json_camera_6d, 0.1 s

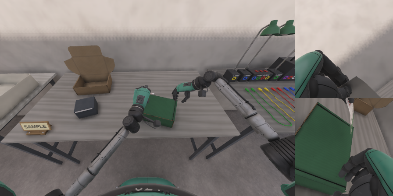R 195 12 628, 2 68 73, -88 -34 34, 26, tips 15 26 124, 21 67 125, 4 68 125, -12 68 122, -27 70 109. L 6 -31 581, 20 -23 95, -18 95 26, 0, tips 15 -40 123, 20 -50 125, 4 -51 125, -12 -46 120, -28 -49 109. Base. Head 0 43. Camera 1377, 0 -69 -72
{"right": {"position": [0.195, 0.012, 0.628], "rotation": [-0.479, 0.651, -0.589, -0.878, -0.341, 0.337], "gripper": 0.026, "thumb": [0.015, 0.026, 0.124], "index": [0.021, 0.067, 0.125], "middle": [0.004, 0.068, 0.125], "ring": [-0.012, 0.068, 0.122], "little": [-0.027, 0.070, 0.109]}, "left": {"position": [0.006, -0.031, 0.581], "rotation": [0.965, 0.218, -0.147, -0.175, 0.949, 0.261], "gripper": 0.000, "thumb": [0.015, -0.040, 0.123], "index": [0.020, -0.050, 0.125], "middle": [0.004, -0.051, 0.125], "ring": [-0.012, -0.046, 0.120], "little": [-0.028, -0.049, 0.109]}, "base": [0.000, 0.000, 0.000], "head": [0.000, 0.750]}

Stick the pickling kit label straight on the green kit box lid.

{"right": {"position": [0.194, 0.011, 0.628], "rotation": [-0.479, 0.650, -0.589, -0.878, -0.341, 0.336], "gripper": 0.026, "thumb": [0.015, 0.026, 0.124], "index": [0.021, 0.068, 0.125], "middle": [0.004, 0.068, 0.125], "ring": [-0.012, 0.068, 0.122], "little": [-0.027, 0.070, 0.109]}, "left": {"position": [0.053, -0.031, 0.586], "rotation": [0.943, 0.271, -0.196, -0.211, 0.936, 0.281], "gripper": 0.000, "thumb": [0.017, -0.059, 0.116], "index": [0.019, -0.038, 0.120], "middle": [0.005, -0.046, 0.122], "ring": [-0.012, -0.046, 0.120], "little": [-0.028, -0.048, 0.109]}, "base": [0.000, 0.000, 0.000], "head": [0.000, 0.750]}
